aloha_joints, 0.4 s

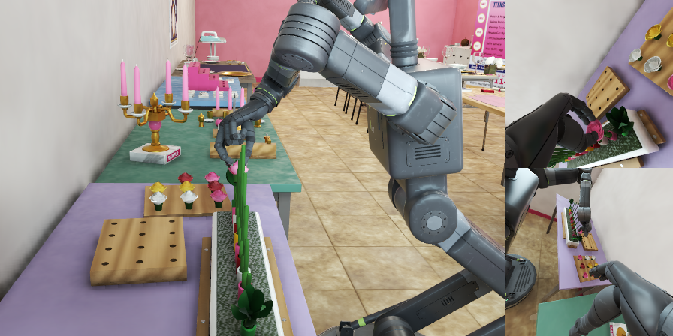R joints 37 110 15 110 145 -89 -27, 290 -331 396, 0 0 -100, 50 86 0, 96, tips 15 -12 123, 21 106 124, 4 106 125, -13 107 122, -28 104 102. L joints 131 26 -114 123 76 -101 97, 447 165 186, -5 44 -90, -96 -26 -7, 18, tips 15 -30 125, 23 -63 126, 6 -63 125, -10 -40 66, -22 -39 60. Torso joints 180. Base. Camera 384 1260 501, 2 -96 -29, -100 -3 3
[2.293, 0.459, -1.982, 2.144, 1.318, -1.767, 1.699, 0.19, 0.015, -0.030, 0.125, 0.023, -0.063, 0.126, 0.006, -0.063, 0.125, -0.010, -0.040, 0.066, -0.022, -0.039, 0.060, 0.648, 1.924, 0.263, 1.913, 2.535, -1.552, -0.468, 1.00, 0.015, -0.012, 0.123, 0.021, 0.106, 0.124, 0.004, 0.106, 0.125, -0.013, 0.107, 0.122, -0.028, 0.104, 0.102, 0.180, 0.000, 0.000, 0.000]

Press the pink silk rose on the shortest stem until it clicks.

[2.329, 0.433, -1.982, 2.120, 1.367, -1.757, 1.684, 0.41, 0.016, -0.017, 0.125, 0.023, -0.074, 0.126, 0.006, -0.076, 0.126, -0.010, -0.041, 0.066, -0.021, -0.039, 0.060, 0.650, 1.920, 0.260, 1.914, 2.532, -1.553, -0.467, 1.00, 0.015, -0.012, 0.123, 0.021, 0.106, 0.124, 0.004, 0.106, 0.125, -0.013, 0.107, 0.122, -0.028, 0.104, 0.102, 0.181, 0.000, 0.000, 0.000]
